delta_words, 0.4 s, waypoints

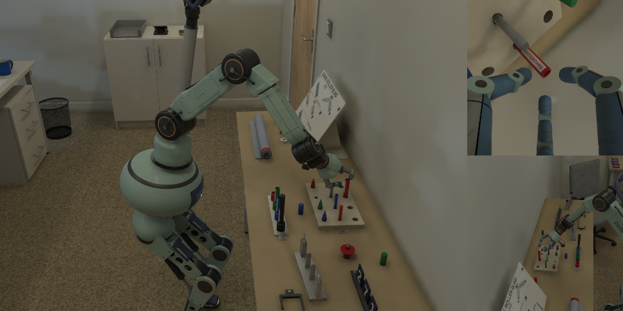R 389 895 1426, 63 67 39, 55 -74 37, 39, tips 0 -27 147, 24 14 147, -24 13 147. Base. Camera 1793, 0 49 87, 100 1 0

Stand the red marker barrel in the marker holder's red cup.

R right 13 down 34 away 10 close 1i501500500m500500500
